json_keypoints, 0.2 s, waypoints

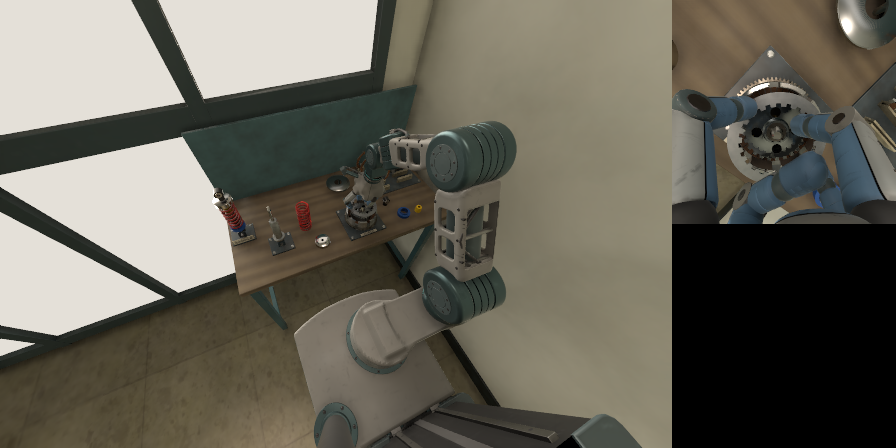R 495 -178 104, 22 1 -98, 0 -100 -1, 81, tips 0 -48 157, 22 0 158, 0 51 159, 24 0 98. Base. Camera 7 135 749, 54 -23 -81, -39 -92 0
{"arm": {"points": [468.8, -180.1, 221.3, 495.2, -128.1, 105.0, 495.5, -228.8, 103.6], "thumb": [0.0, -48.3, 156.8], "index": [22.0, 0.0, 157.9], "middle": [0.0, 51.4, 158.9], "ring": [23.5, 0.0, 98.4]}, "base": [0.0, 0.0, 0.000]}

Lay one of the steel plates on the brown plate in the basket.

{"arm": {"points": [468.9, -180.5, 221.0, 495.3, -135.7, 104.6, 495.7, -221.8, 103.4], "thumb": [0.0, -41.4, 155.8], "index": [21.8, 0.0, 157.8], "middle": [0.0, 40.7, 157.6], "ring": [23.4, 0.0, 99.0]}, "base": [0.1, 0.0, 0.000]}
